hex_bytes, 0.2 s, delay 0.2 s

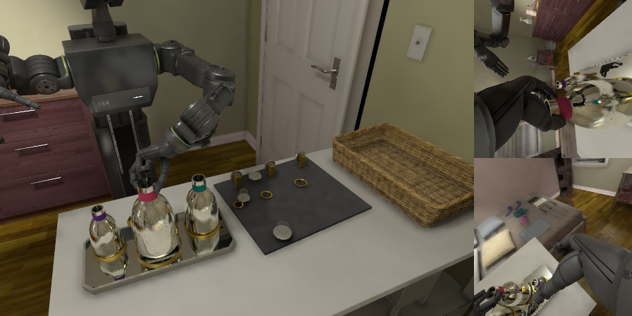R -475 297 605, 77 61 -20, -50 37 -79, 81, tips 13 -10 103, 18 89 104, 3 90 105, -11 90 102, -24 88 86. L -207 447 567, -21 79 -57, 94 1 -34, 35, tips 13 -16 105, 20 -63 105, 5 -63 105, -9 -36 47, -18 -35 43. Base. Camera 673, 0 55 84, 100 0 0

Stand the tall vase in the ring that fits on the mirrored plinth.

800800800800800800000800800800800800800800800800800800800800800800800800800800800800C07800800800800800800800800800800800800800800800800800800
